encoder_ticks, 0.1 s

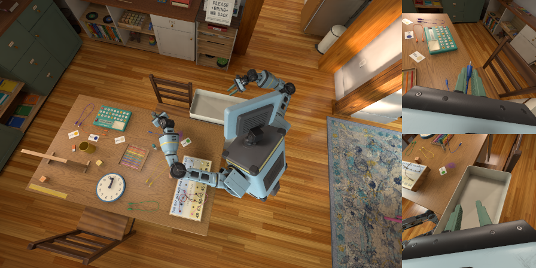R joints 126 82 -76 115 -62 65 -27, 486 -310 278, 36 61 -71, 86 -51 0, 32. L joints 133 35 -94 76 60 -52 49, 782 231 283, 81 -6 -58, -7 -100 0, 12. Torso joints 332. Base. Camera 189 460 1417, 20 -28 -94, -76 -65 4
3484,2983,1183,3357,1340,2788,1740,32,3564,2450,973,2913,2735,1456,2602,12,332,0,0,2048

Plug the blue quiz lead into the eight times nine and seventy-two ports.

3487,2982,1185,3356,1341,2792,1742,32,3628,2451,979,2937,2753,1424,2612,0,329,0,0,2048
